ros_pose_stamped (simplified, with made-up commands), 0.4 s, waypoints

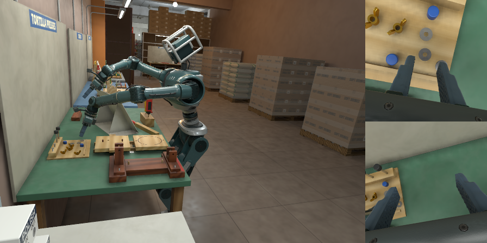R 643 -94 1068, 65 -2 -76, -4 -100 0, 82. L 657 84 869, 39 0 -92, 3 -100 1, 33. Base. Camera 505 1506 1387, -30 -91 -29, -95 29 8
right_pose: {position: {x: 0.6426, y: -0.0939, z: 1.0675}, orientation: {x: 0.939, y: -0.017, z: 0.345, w: 0.005}}
right_gripper: {position: 0.0819}
left_pose: {position: {x: 0.6571, y: 0.0842, z: 0.8694}, orientation: {x: 0.980, y: 0.015, z: 0.198, w: 0.002}}
left_gripper: {position: 0.0333}
base: {forward: 0.0000, left: 0.0000, turn_left: 0.000}

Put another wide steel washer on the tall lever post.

right_pose: {position: {x: 0.6425, y: -0.0938, z: 1.0676}, orientation: {x: 0.938, y: -0.017, z: 0.345, w: 0.005}}
left_pose: {position: {x: 0.6785, y: 0.0862, z: 0.8190}, orientation: {x: 0.979, y: 0.015, z: 0.204, w: 0.002}}
base: {forward: 0.0000, left: 0.0001, turn_left: 0.000}
